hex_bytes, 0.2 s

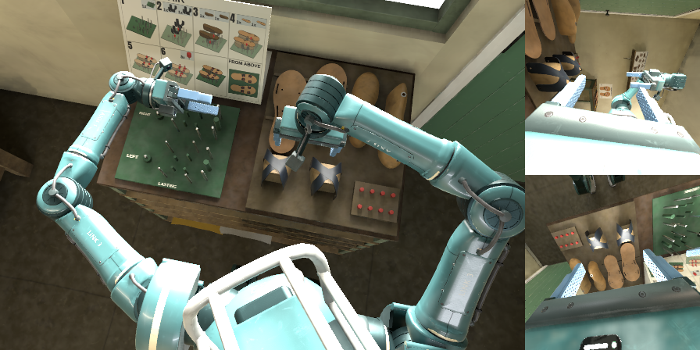R 92 751 264, 0 100 0, -98 0 20, 105. L -122 837 394, 98 0 -21, -3 -98 -17, 91. Base. Camera 1951, 0 97 26, 100 0 0

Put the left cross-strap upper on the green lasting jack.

819892A1880080181113D7F67C6821800800800430800800800
